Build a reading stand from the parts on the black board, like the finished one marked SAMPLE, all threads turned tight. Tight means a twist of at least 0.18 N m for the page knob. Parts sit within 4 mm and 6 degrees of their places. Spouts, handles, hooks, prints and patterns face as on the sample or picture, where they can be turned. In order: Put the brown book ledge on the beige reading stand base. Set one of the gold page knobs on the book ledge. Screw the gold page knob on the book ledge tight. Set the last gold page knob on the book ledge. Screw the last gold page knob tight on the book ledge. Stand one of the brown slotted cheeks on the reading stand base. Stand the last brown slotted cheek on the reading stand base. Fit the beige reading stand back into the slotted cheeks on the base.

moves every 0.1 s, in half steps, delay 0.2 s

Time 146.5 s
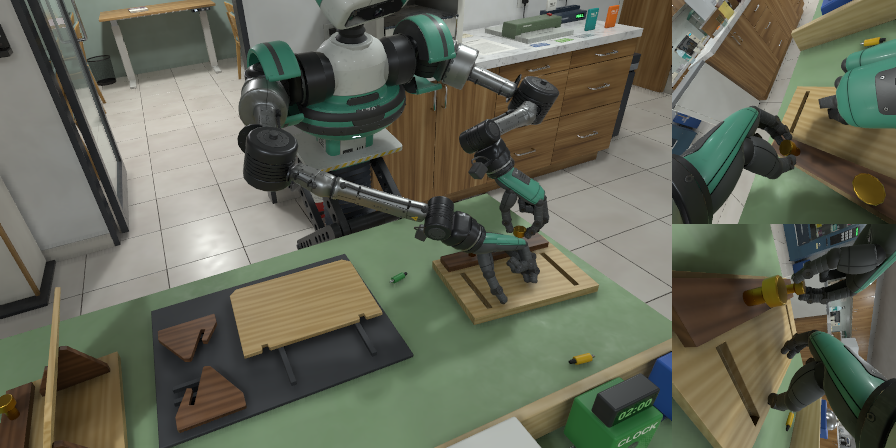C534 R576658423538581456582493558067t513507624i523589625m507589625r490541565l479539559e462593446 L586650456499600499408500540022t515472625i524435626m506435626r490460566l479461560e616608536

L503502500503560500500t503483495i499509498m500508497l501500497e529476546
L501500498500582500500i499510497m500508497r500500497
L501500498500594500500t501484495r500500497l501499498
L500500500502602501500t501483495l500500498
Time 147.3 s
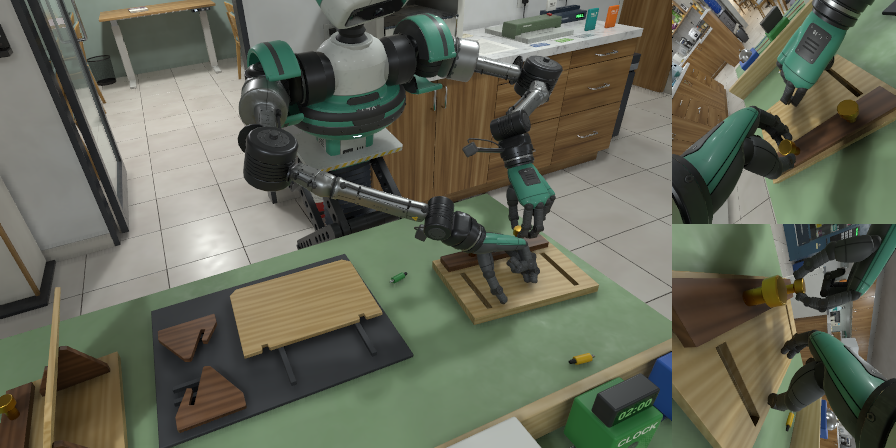C534 R576658423538581456582493558067t513507624i523589625m507589625r490541565l479539559e462593446 L586650457500600501484499599019t515470624i524436625m506436625r490460560l479460555e624600554

L501500498500592503500
L501500498500592503500r499499498l500499498
L501500498502594501500
L501500498500598500500
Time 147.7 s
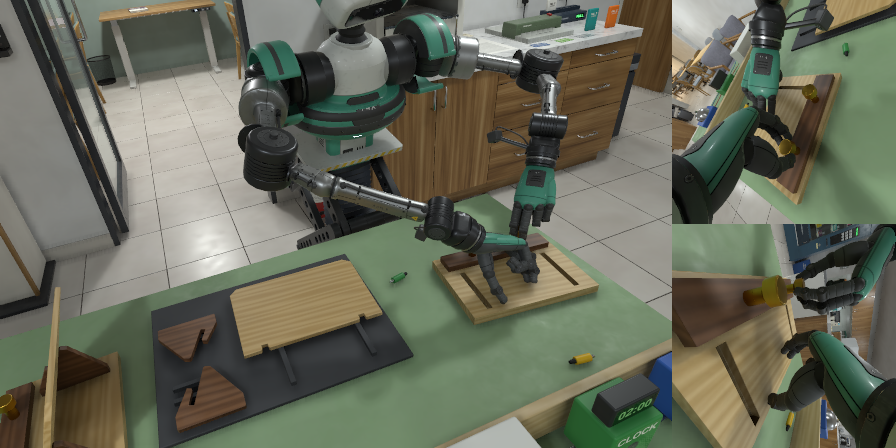C534 R576658423538581456582493557067t513507624i523589625m507589625r490541565l479539559e462593446 L586650456500600501551500586019t515470624i524436625m506436625r490459558l479459553e625596557

L500500500500604500500r500499499l500499499e479510424
L500500500500606500500
L501500498500604500500
L500500500500594500500e464494416
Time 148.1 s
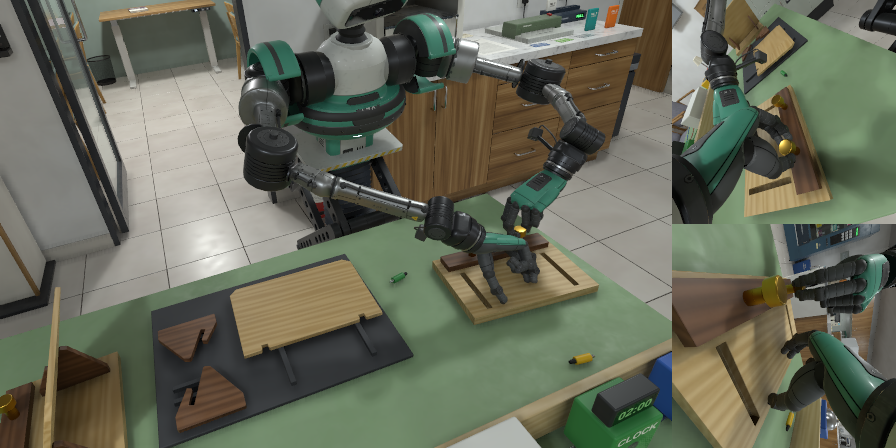C534 R576658423538581456582493558067t513507624i523589625m507589625r490541565l479539559e462593446 L586650456500600500595500530019t515470624i524436625m506436625r490458556l478458551e622599545

L500500500500578500500t501489497i499507498m500505498
L500500500501556498500t500497499i500502499m500502499
L500500500501536498500t500501500i500499500m500499500e483490467
Lt500501500i500498500m500498500
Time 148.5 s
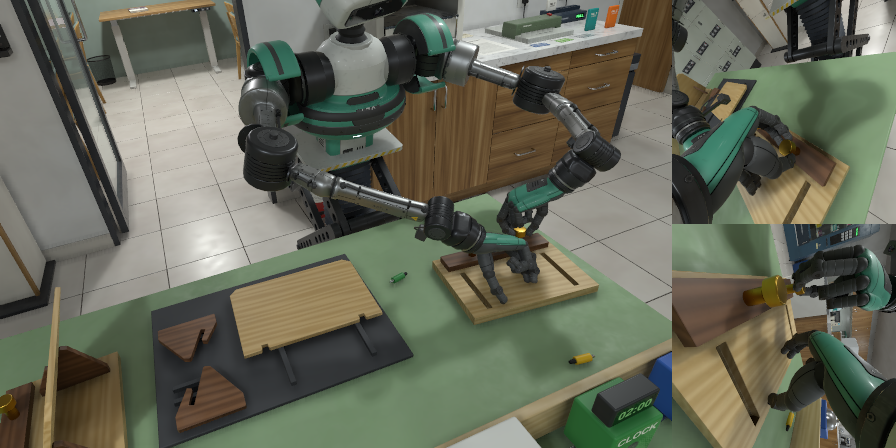C534 R576658423538581456582493557067t513507624i523589625m507589625r490541565l479539559e462593446 L586650456499600500595501468019t515470624i524436625m506436625r490458556l478458551e615599528

L501500498500504500500t500501500i500497500m500498500
Lt500502500i500497500m500497500
Lm500497500
L500500500500496500500t500502500m500498500r500500501l500500501
L500500500500476500500t500502500r500502503l500501501
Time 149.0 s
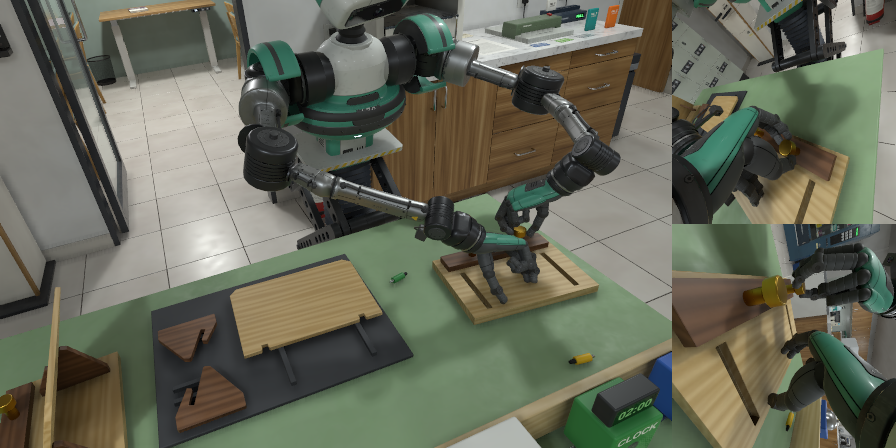C534 R576658423538581456582493558067t513507624i523589625m507589625r490541565l479539559e462593446 L586650456499600500590501457025t515473624i525433625m506433625r490458556l478458551e612597524

L503500500500452500500i499499500r500502506l500502503
L503502500500428500500m500499500r500501504l501502506
L502502501500410500500r500500503l501501503e540500579
L502500501500400500500r500500502l501502503
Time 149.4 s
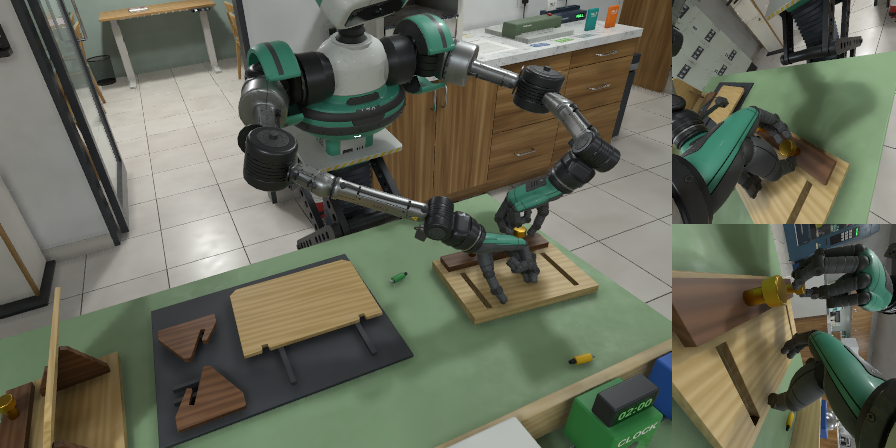C534 R576658423538581456582493557067t513507624i523589625m507589625r490541565l479539559e462593446 L586650456500600500596500474028t515475624i524431625m506431625r490459559l478459552e615598528

L500500500499394502500r500500502l501501503
L500500500499394502500r500500502
L499500502499396502500r500500502
L499500502497402500500r500500502l500500501e512476553
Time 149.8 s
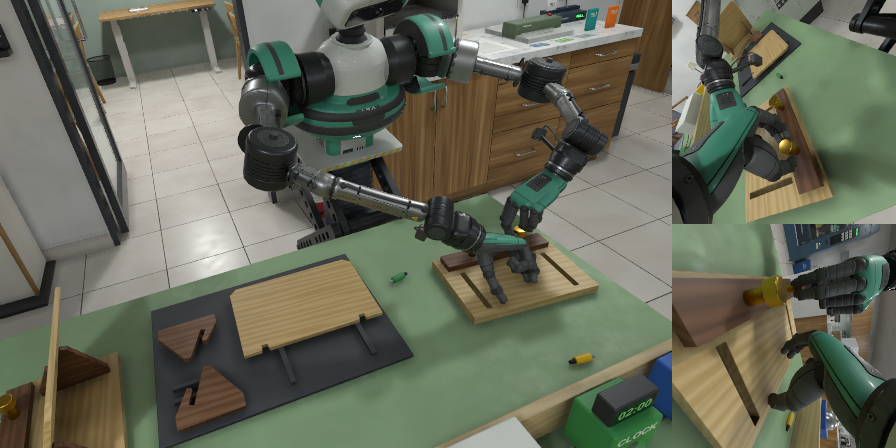C534 R576658423538581456582493558067t513507624i523589625m507589625r490541565l479539559e462593446 L587650456500600501594499533030t515475624i524431625m506431625r490460562l479461556e622598545

L497500500499408502500r500500502l500500501
L497498497500408500500r500500502e500512518
L498502499500404500500e493536502
L500500497500406500500t500496500i500504500m500504500
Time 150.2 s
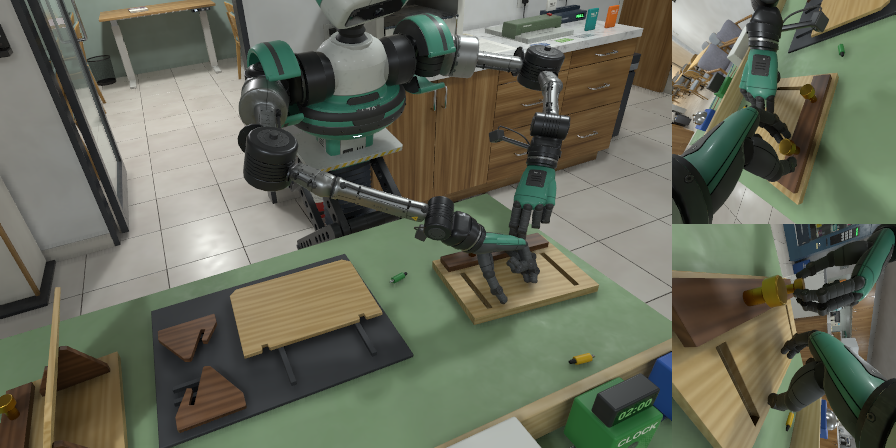C534 R576658423538581456582493558067t513507624i523589625m507589625r490541565l479539559e462593446 L586650457500600501540500592030t515475624i524431625m506430625r490460565l479461559e625594557

L500500497500412500500t500490500i500509500m500510500
L501500498498426499500t500495500i500506500m500505500
L501500498500448497500t501493498i499502499m500503499r500500499l500500499
L501502498501468498500t503479492i498507497m500508495r500500497l500500498
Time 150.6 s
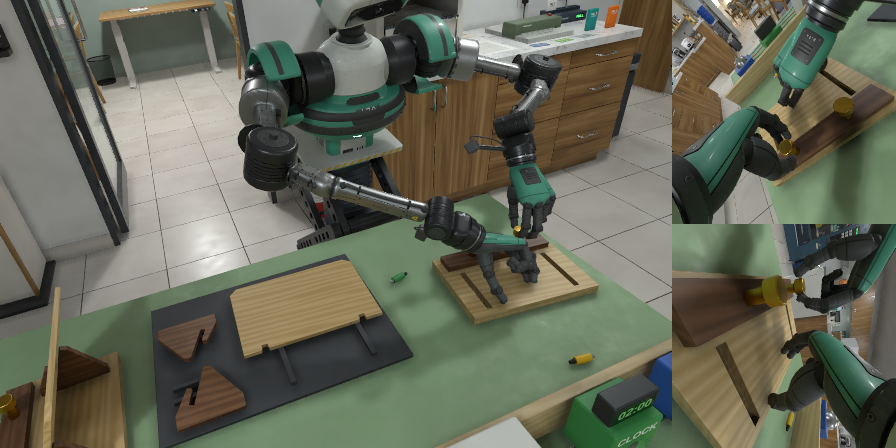C534 R576658423538581456582493558067t513507624i523589625m507589625r490541565l479539559e462593446 L586650457499600501475499597023t515472624i524434625m506434625r490460566l479461559e624600554

Lt505468486i498513495m499514493l501500497
L503500500502506501500t503475490i499511496m499511495r500500497
L503500500502528501500t504473489i498512496m499512495r500500497l501499497
L503500500501550498500t504470487i498514495m500514494r500500497
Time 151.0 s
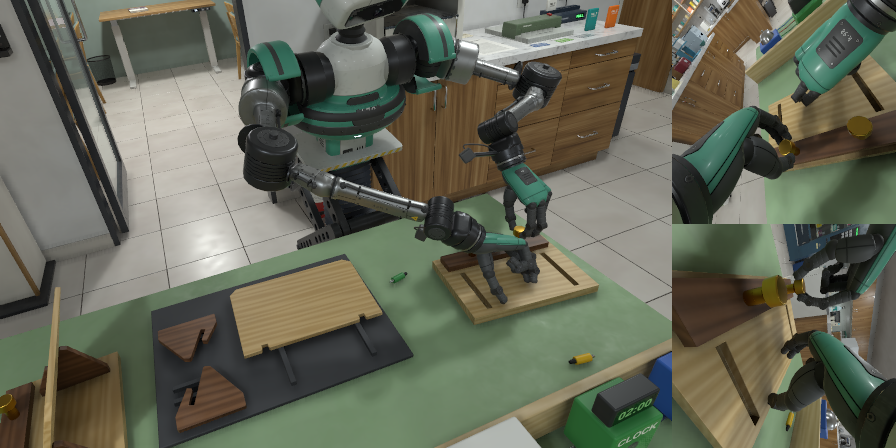C534 R576658423538581456582493558067t513507624i523589625m507589625r490541565l479539559e462593446 L586650457499600500451500587019t515469624i523435625m506435625r490460564l479461558e622603550

L501500498501570498500t504466484i497517494m500516493r500500497l500500498
L503500497502584501500t503467484i498517494r500500497l500500498
L501500498500592503500t503464483i497519493m500518492l500500498
L503500500499594502500r500499497l500499498
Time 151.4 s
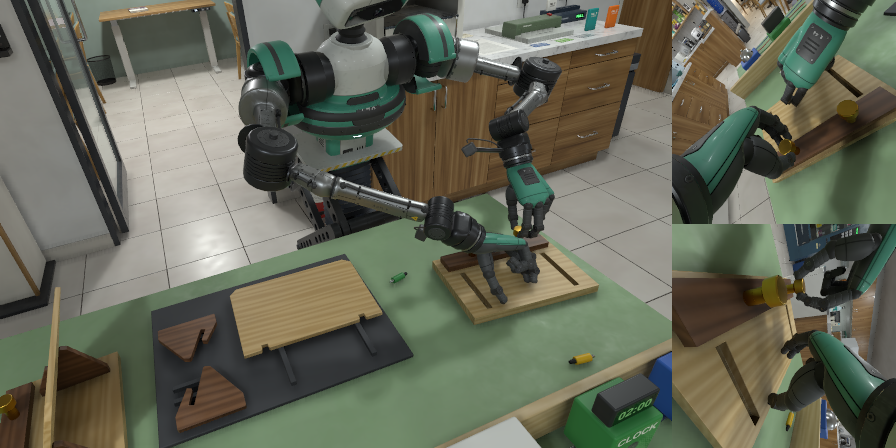C534 R576658423538581456582493558067t513507624i523589625m507589625r490541565l479539559e462593446 L586650457500600501474499597018t516468623i524435625m505436624r490460561l479460555e624601555

L503500497499594502500
L503500497500590500500e496500470
L501500498500582500500r499499499l500499499
L498500499499570502500t500465483
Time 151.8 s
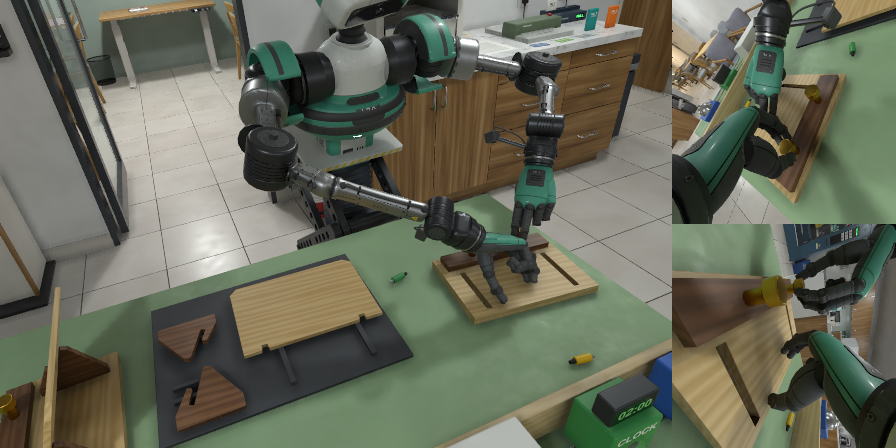C534 R576658423538581456582493557067t513507624i523589625m507589625r490541565l479539559e462593446 L586650457500600501539499592018t517468624i523435625m506436624r490459558l479460552e625598557

L498500499499552502500t498467484i498519493m499515493l500499499
L497500500500534500500t498464483i498521493m499516493r500499499
Lt497464483
L499500502500506500500t496464483m501515493r500499499
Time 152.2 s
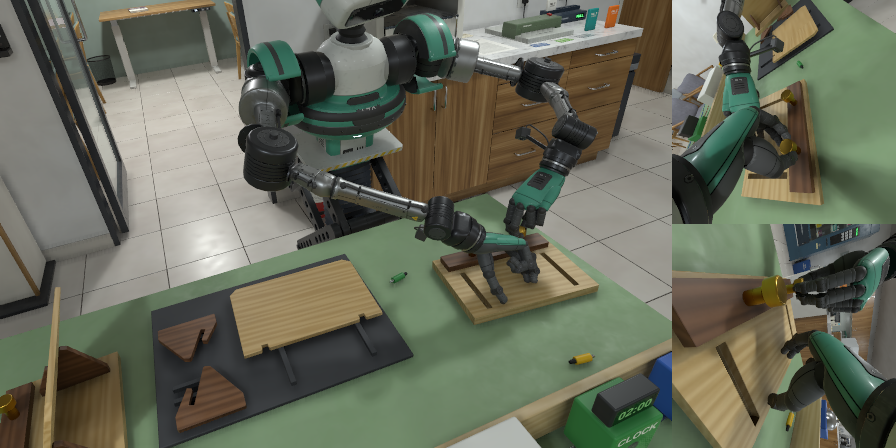C534 R576658423538581456582493558067t513507624i523589625m507589625r490541565l479539559e462593446 L587650456499600500583501556017t520468624i522435625m505438624r490458557l478459551e623600549

hold
hold
L497500500501512498500t494465483m501515492
L497500500501524498500
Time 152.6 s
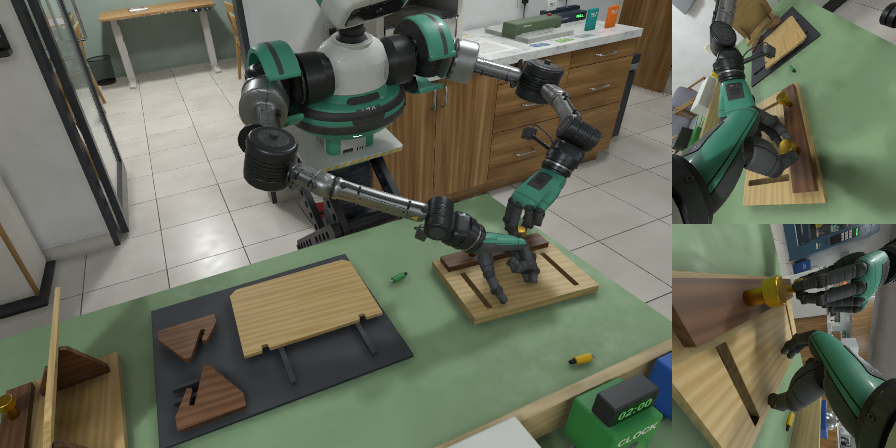C534 R576658423538581456582493558067t513507624i523589625m507589625r490541565l479539559e462593446 L587650456499600500587501549017t520468624i522435625m504438625r490457556l478458551e622600548

L497500500502534501500
L497500500502542501500t493465482
L499500502501544498500
L499500502501540498500t492465482
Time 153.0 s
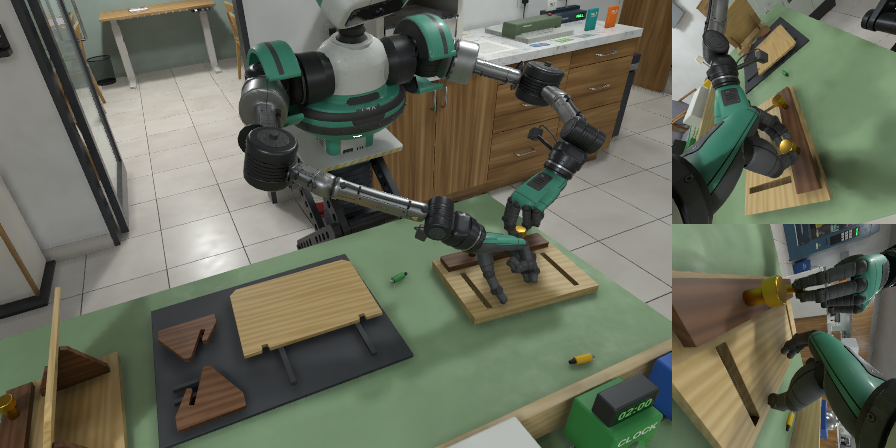C534 R576658423538581456582493558067t513507624i523589625m507589625r490541565l479539559e462593446 L587650456499600500593501537017t520468624i523435625m505438625r490457556l478458551e621601544

L499500502501530498500e492494472
L499500502500522500500t490465483i499521492
hold
L497500503501506498500t488466482
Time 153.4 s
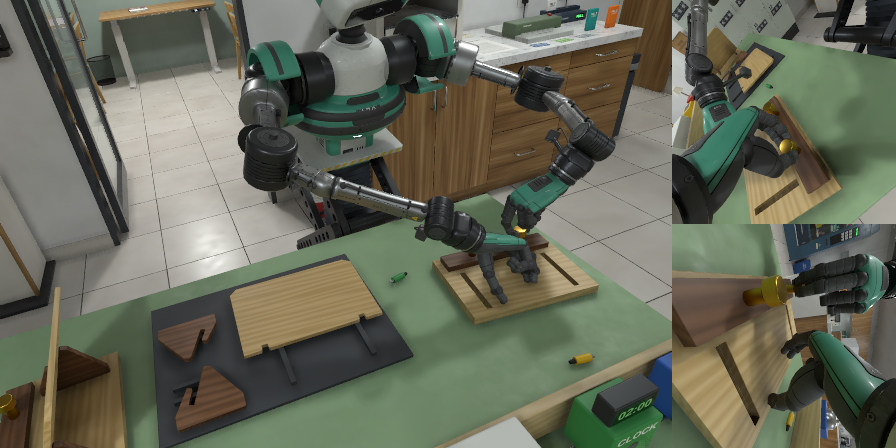C534 R576658423538581456582493558067t513507624i523589625m507589625r490541565l479539559e462593446 L587650456499600500599501512016t521467623i522434625m505438625r490457556l478458551e619601537

hold
Li496519493
hold
L499500502500514500500
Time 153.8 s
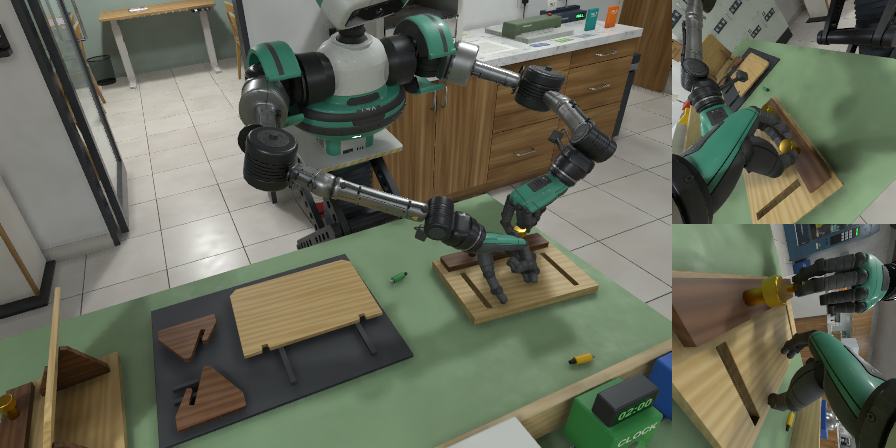C534 R576658423538581456581493558067t513507624i523589625m507589625r490541565l479539559e462593446 L587650456499600500600501507015t521467623i526436625m505438625r490457556l478458551e619601536

L499500502500524500500
L498500499501536498500
L498500499501542498500
L498500499501544498500
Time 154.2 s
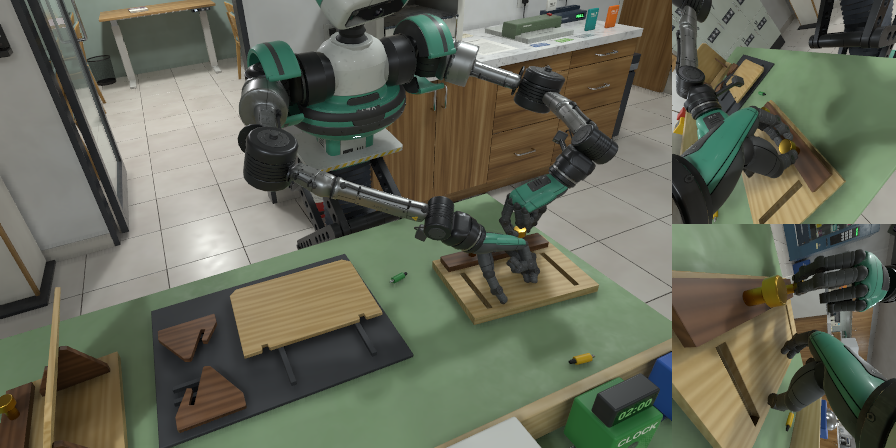C534 R576658423538581456582493558067t513506624i523589625m507589625r490541565l479539559e462593446 L587650456499600499600501497015t521467623i525436625m505437625r490457556l478458551e618601535

L498500499501540498500
L498500496500530500500t488467483i496515494m501518491
L498500496501520498500
L498500496501512498500
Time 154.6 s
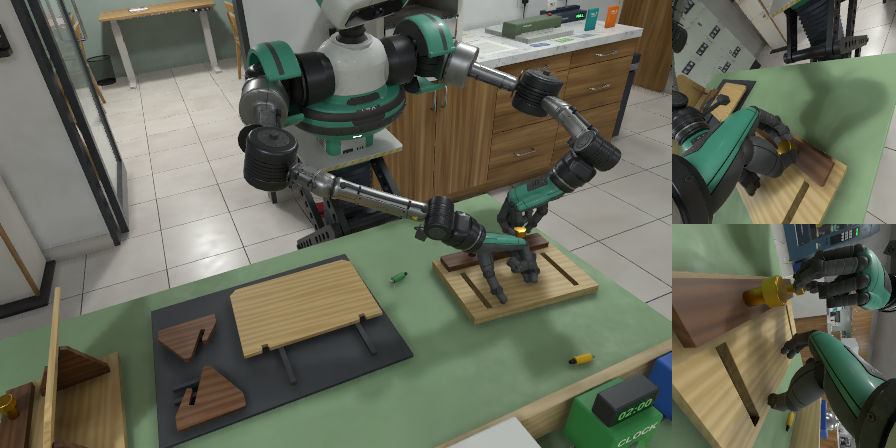C534 R576658423538581456581493558067t513506624i523588625m507589625r490541565l479539559e462593446 L587650456499600500596501472014t522466623i525438624m505436625r490457556l478458551e614601528

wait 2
Lt493474489i499510497m500514495
Lt496491497i500503499m500505498
Lt500501500i500499500m500499500
Lt499501500i499499500
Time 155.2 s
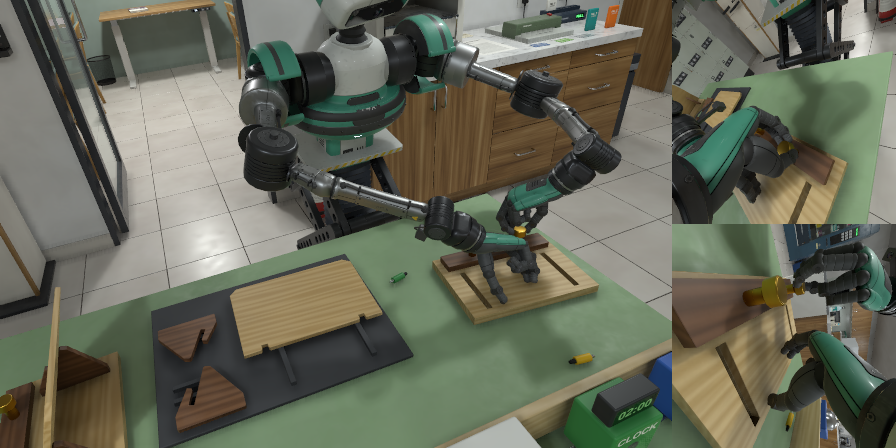C534 R576658423538581456582493558067t513506624i523588625m507589625r490541565l479539559e462593446 L587650457499600501593501463014t522466623i524439624m507436625r490457556l478458551e613601525

Lt498502500i499498500m500498500
Lt497502500i499498500m500498500
Lt496506500i500494500m500494500r500501501l500501501
Lt493512500i500489500m500492500r500503503
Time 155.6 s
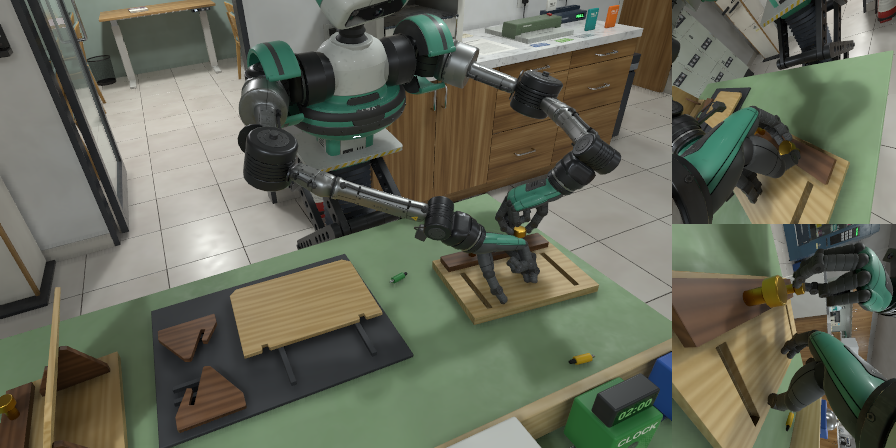C534 R576658423538581456582493557067t513507624i523589625m507589625r490541565l479539559e462593446 L586650456499600500593501463018t525469623i524437625m507434625r490457556l478458551e612601525

Lt491513500i500489500r500502506l501502505
Lt494507501i500495501r500501504l501501504
Lt497501501r500500503l501502504
R497508500 Lr500499504l500500504
